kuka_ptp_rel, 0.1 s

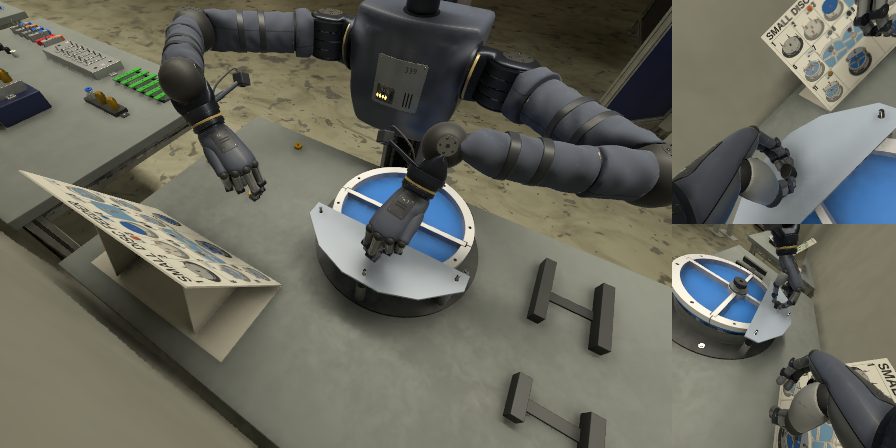R joints 98 52 -89 100 113 -64 -29, 519 -151 173, -1 -1 -100, 26 96 -1, 29, tips 15 25 124, 24 69 125, 6 69 126, -10 40 66, -21 39 59. L joints 96 53 -92 128 59 -73 68, 492 144 140, 5 -1 -100, -98 22 -5, 13, tips 15 -32 124, 24 -60 126, 5 -60 125, -10 -43 56, -22 -42 51. Torso joints 603. Base. Camera 815 230 641, -52 -30 -80, -51 86 1

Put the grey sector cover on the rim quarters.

R: PTP_REL {A1 -0.01, A2 -0.05, A3 -0.01, A4 -0.06, A5 0.00, A6 0.00, A7 -0.01}
R: GRIP(28.9)
L: PTP_REL {A1 -0.26, A2 0.11, A3 -0.10, A4 0.06, A5 -0.18, A6 0.29, A7 -0.20}
L: GRIP(14.5)
L: SET_thumb({thumb_x -0.5, thumb_y 5.7, thumb_z 1.6})
L: SET_index({index_x 0.5, index_y -3.6, index_z 1.0})
L: SET_middle({middle_x 0.0, middle_y -3.1, middle_z 1.1})
